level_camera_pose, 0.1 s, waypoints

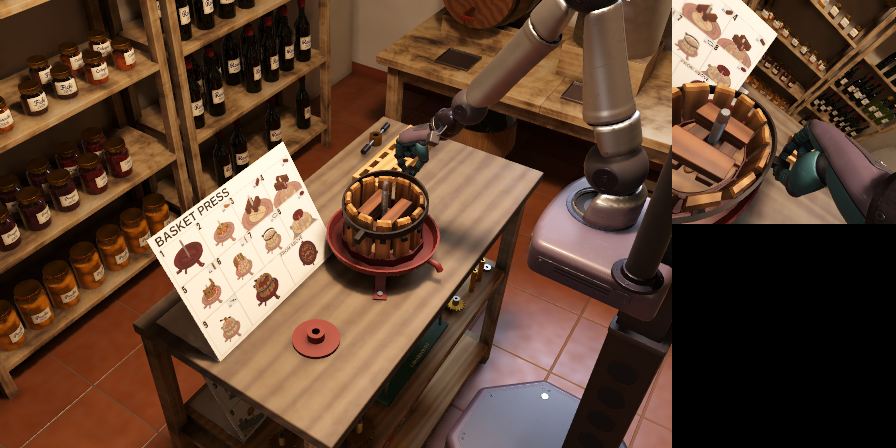R 173 924 1283, -3 100 2, -82 -3 57, 1, tips 16 36 123, 16 59 124, 7 45 63, -10 43 56, -22 42 51. Base. Camera 1119, 0 65 76, 100 0 0
R543731571497600502418497557001t500500500i500500500m500500500r500500500l500500500 B500500500

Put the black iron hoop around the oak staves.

R544737572497600502418496557000t503531485i507469482m500499500l501498501 B500499500
